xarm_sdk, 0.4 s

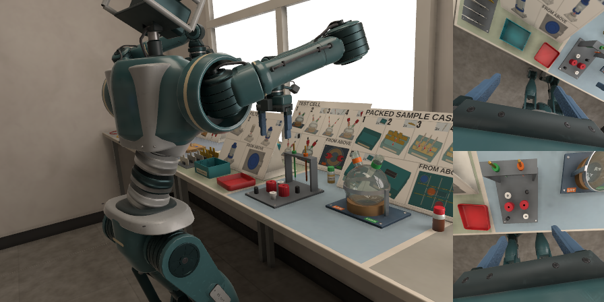R 369 -97 232, 0 1 -100, 0 -100 -1, 91. L 361 257 379, 1 0 -100, 7 -100 0, 110. Base. Camera -470 -842 448, 63 74 -23, 75 -66 -9
right.set_servo_cartesian([369.2, -97.2, 232.2, -179.6, 0.3, 0.0])
right.set_gripper_position(706)
left.set_servo_cartesian([361.5, 257.2, 379.1, 179.9, -0.3, 3.7])
left.set_gripper_position(850)
base.move(0.0, 0.0, 0.0)

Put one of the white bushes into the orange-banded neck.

right.set_servo_cartesian([357.9, -83.3, 131.4, -179.1, 0.4, -0.1])
right.set_gripper_position(296)
left.set_servo_cartesian([359.4, 258.3, 379.2, 180.2, -0.2, 4.3])
base.move(-0.1, -0.1, 0.0)
